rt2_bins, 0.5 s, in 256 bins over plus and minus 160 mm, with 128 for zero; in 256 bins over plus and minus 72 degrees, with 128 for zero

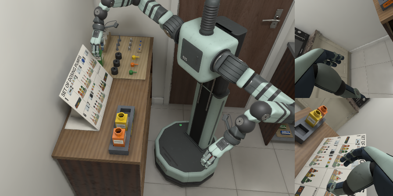R 457 -364 285, 0 1 -100, 77 64 1, 51, tips 13 7 105, 20 71 105, 5 71 105, -8 34 56. L 341 418 192, 1 0 -100, -100 6 -1, 81, tips 13 10 103, 18 -89 104, 3 -89 105, -11 -90 102. Base. Camera 831 685 1067, -38 -57 -73, -84 55 0

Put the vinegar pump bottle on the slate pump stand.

0 101 38 110 129 128 140 91 128 128 128 128 128 128 128 128 128 128 128 128 128 128 128 128 128 128 0 128 128 128 128 128 128 128 128 128 128 128 128 128 128 128
